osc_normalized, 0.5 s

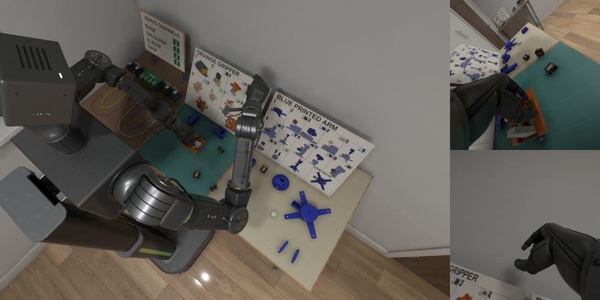R 583 -146 391, 63 56 -54, 68 -7 73, 11, tips 13 23 104, 13 56 105, 6 36 62, -9 33 56, -18 34 49. L 347 25 80, 0 0 -100, -16 99 0, 11, tips 13 -22 105, 13 -56 105, 5 -37 62, -8 -34 55, -18 -33 50. Base. Camera 80 -445 1049, 32 29 -90, 61 -79 -4

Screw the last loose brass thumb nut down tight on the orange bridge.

[0.000, 0.000, 0.000, 0.000, 0.000, 0.000, 0.74, 0.000, 0.000, 0.000, 0.000, 0.000, 0.000, 0.000, 0.000, 0.000, 0.000, 0.000, 0.000, 0.000, 0.000, 0.000, 0.000, 0.000, 0.000, 0.000, 0.000, 0.000, 1.00, 0.006, -0.087, -0.017, 0.010, 0.069, -0.016, 0.001, -0.005, -0.013, 0.000, 0.000, -0.013, 0.002, -0.002, -0.011, 0.000, 0.000, 0.000]
